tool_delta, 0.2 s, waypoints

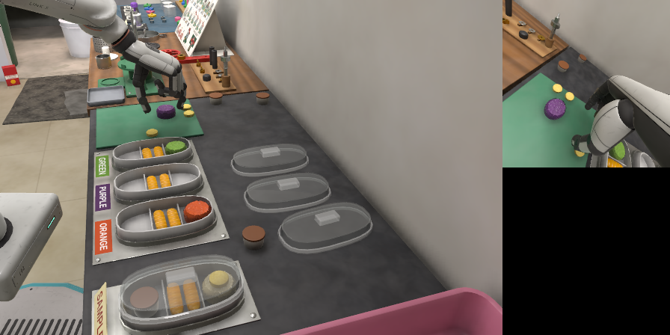R -241 490 1099, 0 100 -1, 96 0 29, 45, tips 21 21 177, 21 112 178, 9 62 105, -14 57 93, -30 56 85. Base. Camera 563, 1 54 84, 100 -1 0

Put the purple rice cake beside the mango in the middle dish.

R549506504498502499501i500500500m500500500r500501500l501500500 B500500500
